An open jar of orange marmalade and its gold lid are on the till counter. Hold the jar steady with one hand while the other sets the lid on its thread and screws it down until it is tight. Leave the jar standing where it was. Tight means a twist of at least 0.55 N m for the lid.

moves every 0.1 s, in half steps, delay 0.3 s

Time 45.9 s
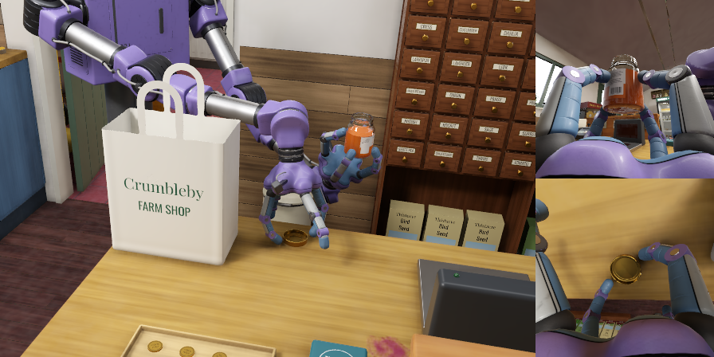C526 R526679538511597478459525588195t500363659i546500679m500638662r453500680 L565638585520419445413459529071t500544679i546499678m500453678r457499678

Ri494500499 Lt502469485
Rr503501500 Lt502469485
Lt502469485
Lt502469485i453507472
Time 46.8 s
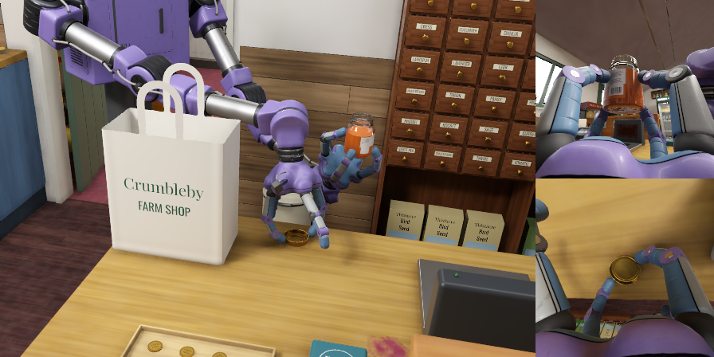C526 R526679538511597478459525588195t500363659i538500679m500638662r457501681 L565638585520419445413459529071t500544679i546499678m500453678r457499678

R498504499501500498500r502501500 Lt502469485i453507472
Ri499501500 Lt502469485
Rr503501500 Lt502469485
Lt502469485i454507473
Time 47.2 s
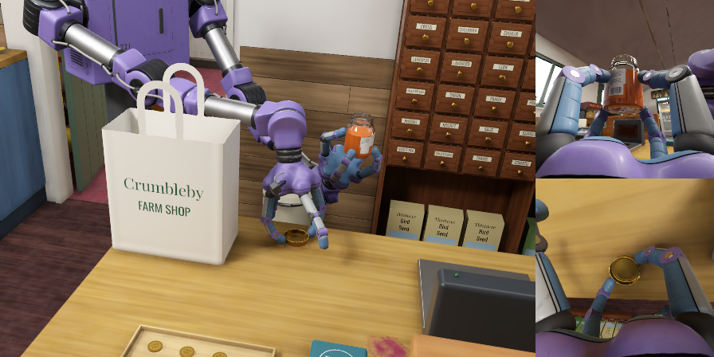C526 R526679537513597479459525588195t500363659i538500679m500638662r458501681 L565638585520419445413459529071t500544679i546499678m500453678r457499678

Ri497501501r503499501 Lt502469485r533497486
Lt502469485
R499504502r503499500 Lt502469485i453507472
Ri497501501 Lt502469485
Lt502469485
Lt502469485
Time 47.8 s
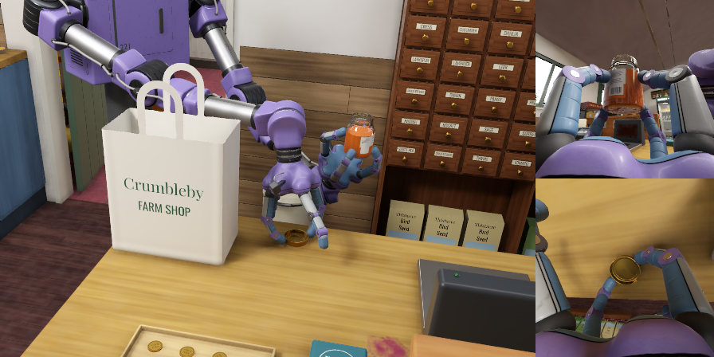C526 R526679537513597479459525588195t500363659i536500680m500638662r460500682 L565638585520419445413459529071t500544679i545499678m500453678r457499678

Ri499501500r503500500 Lt502469485
Rr504500500 Lt502469485
Lt502469485
Lt502469485
Ri498501500 Lt502469485i454507472
Lt502469485
Lt502469485
R500502500 Lt502469485
R500496500r503500499 Lt502469485
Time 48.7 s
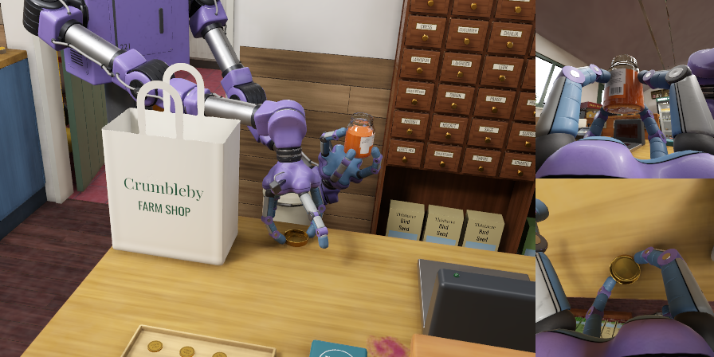C526 R526678538513597479459525588195t500363659i537500681m500638662r460500682 L565637585520419445413459529071t500544679i545499678m500453678r457499678

R500488500 Lt502469485
R500482500i498500499 Lt502469485
R502482501r503500500 Lt502469485
Lt502469486
Lt502469486
Lt502469486
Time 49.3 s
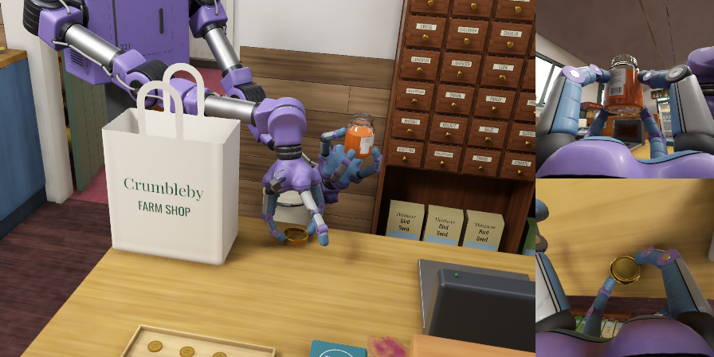C526 R526676537513597479459525588195t500363659i537501681m500638662r461500682 L565638585520419445413459529071t500544679i545499678m500453678r457499678

Lt502469485
Ri496500500r508499498 Lt502469485
Lt502469486
Rr507500498 Lt502469486
Ri494500498r505501498 Lt502469486
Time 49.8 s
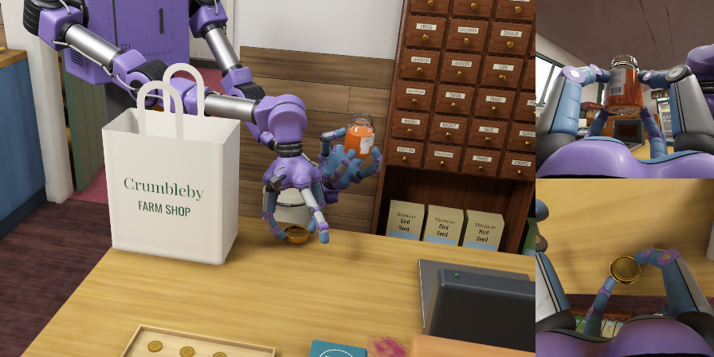C526 R526675538513597479459525588195t500363659i537501681m500638662r461500683 L565638585520419445413459529071t500544679i545499678m500453678r457499678

Ri493500498 Lt502469485i454508473
Lt502469485
Lt502469485r532496486
Lt502469485
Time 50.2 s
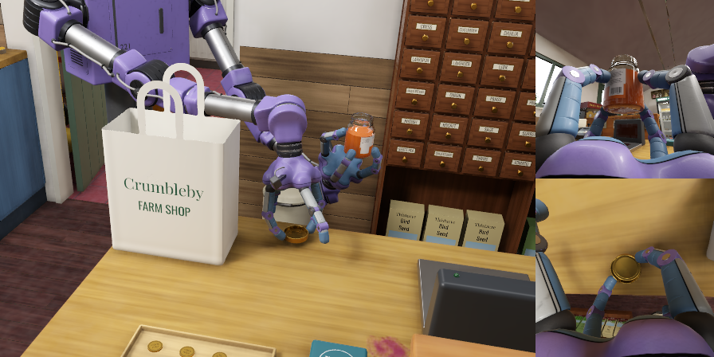C526 R526675538513597479459525588195t500363659i538501682m500638662r462500683 L565638585520419445413459529071t500544679i545499678m500453678r457499678

Lt502469485
Lt502469485
Lt502469485
Lt502469485
Lt502469485r532497486
R500494500 Lt502469485
R500484500 Lt502469485
R503464495497500501500 Lt502469485
R505440489496500503500 Lt502469485m501543480
R510416485495500502500 Lt502469485
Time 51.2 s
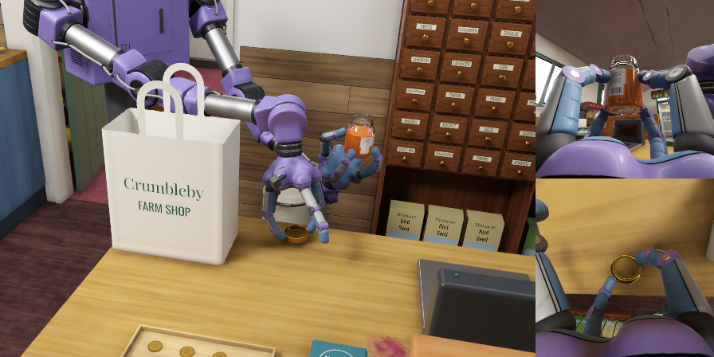C526 R526674538513597479459525588195t500363659i538501682m500638662r462501683 L565638585520419445413459529071t500544679i545499678m500453678r457499678

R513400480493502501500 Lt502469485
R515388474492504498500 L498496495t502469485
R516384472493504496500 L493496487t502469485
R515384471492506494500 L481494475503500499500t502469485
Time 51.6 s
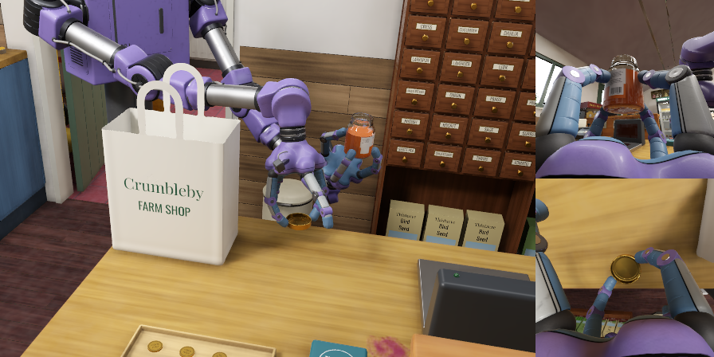C526 R527660535512596476459527587195t500363659i537501682m500638662r462501683 L565638585520419445413459529071t500544679i545499678m500453678r457499678

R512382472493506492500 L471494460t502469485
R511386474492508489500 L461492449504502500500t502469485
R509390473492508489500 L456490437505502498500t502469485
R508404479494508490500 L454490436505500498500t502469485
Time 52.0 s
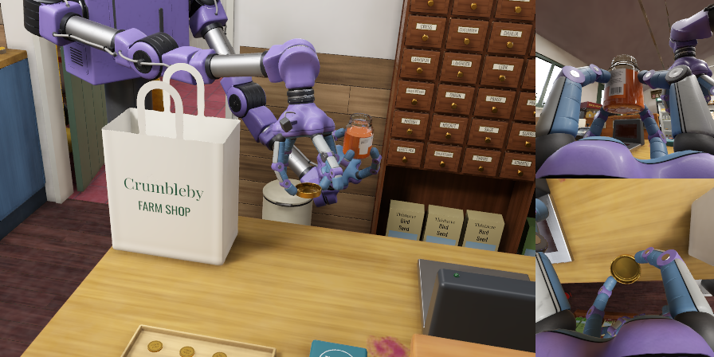C526 R531632528515594469465535587195t500363659i533501681m500638662r466501681 L561637580520419444413459528071t500544679i545499678m500453678r457499678

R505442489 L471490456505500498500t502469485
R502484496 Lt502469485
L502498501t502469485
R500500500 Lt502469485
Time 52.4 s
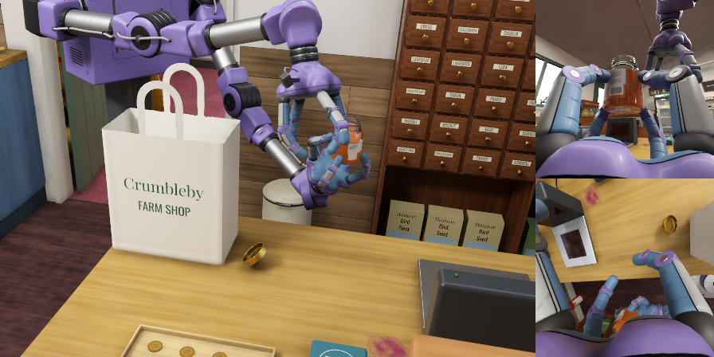C526 R533613523519591464472540587195t500363659i532501681m500638662r467501681 L553636568519421441413459527071t500544679i545499678m500453678r457499678

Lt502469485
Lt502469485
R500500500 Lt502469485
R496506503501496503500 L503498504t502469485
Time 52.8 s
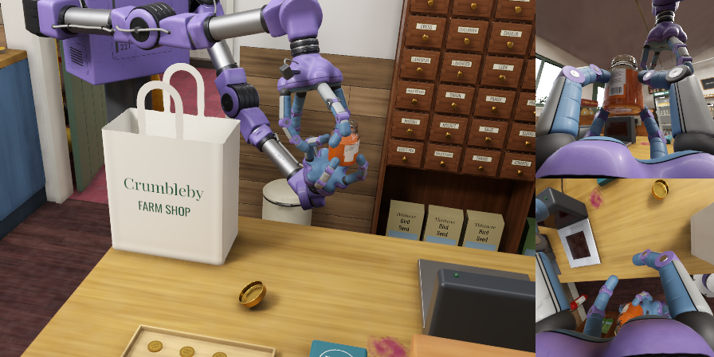C526 R533612523520591464472540587195t500363659i532501681m500638662r467501681 L553635567519422440413459527071t500544679i545499678m500453678r457499678

R495518506501490507500 L509498509t502469485
R491542513503482513500 L520500519497498501500t502469485
R486560522503472520500 L529502531t502469485
R483578529505462525500 L538502540497496501500t502469485
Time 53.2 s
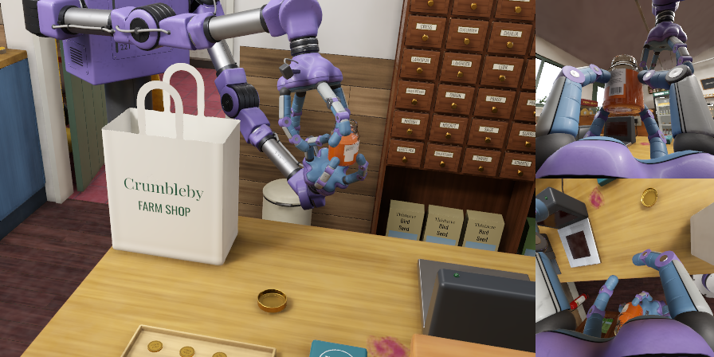C526 R533613524519592465469540586195t500363659i532501681m500638662r467501681 L553635568519422440413459527071t500544679i545499678m500453678r457499678

R478590534507456526500 L543502547496496500500t502469485
R475598536509452527500 L545502552496496500500t502469485
R472600537510452525500 L545500552496496500500t502469485m500542480
R473596540511454522500 L542500550496496500500t502469485
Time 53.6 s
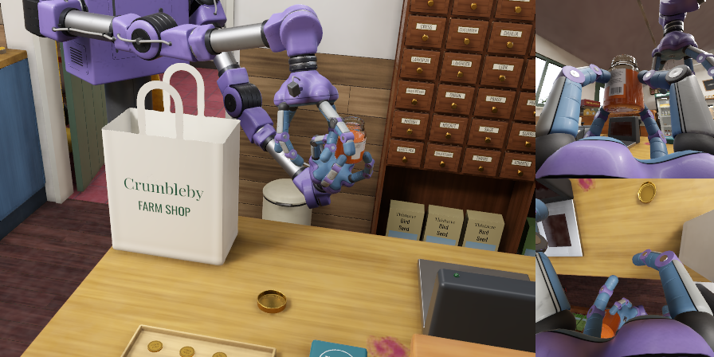C526 R529627529512595471444530577195t500363659i532501681m500638662r467501681 L560636575520421442413459526071t500544679i545499678m500453678r457499678

R473596540513460518500 L536498543496496500500t502469485
R475590536512464515500 L526498533497496501500t502469485i454508472
R476586535509466513500 L516496522t502469485
R480574521503472511500 L508498511t502469485
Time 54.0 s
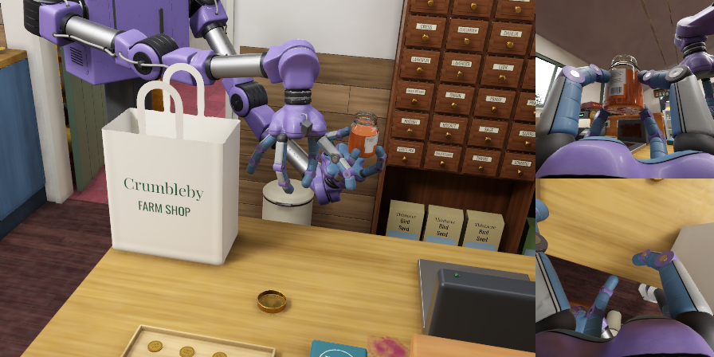C526 R523649538504598481417513554195t500363659i532501681m500638662r467501681 L569637586522419445412460525071t500544679i545499678m500453678r457499678

R483564507500478509500 Lt502469485
R489546495497484505500 Lt502469485
R492534485494492504500 Lt502469485
R497522485493496501500 L501498498t502469485
